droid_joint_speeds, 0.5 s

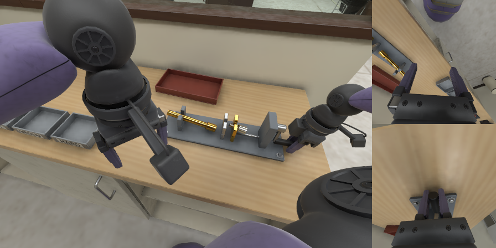R joints 44 113 -81 105 112 -43 -63, 183 -433 18, 11 12 -99, -71 71 1, 18. L joints 96 5 -71 105 96 -108 101, 274 -56 188, 0 0 -100, 0 100 0, 68. Torso joints 354. Camera 112 -47 422, 55 -33 -77, -51 -86 0

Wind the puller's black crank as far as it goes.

[0.04, 0.48, 0.07, 0.50, 0.05, -0.07, 0.07, 0.85, 0.00, 0.00, 0.00, 0.00, 0.00, 0.00, 0.00, 0.00, 0.000]
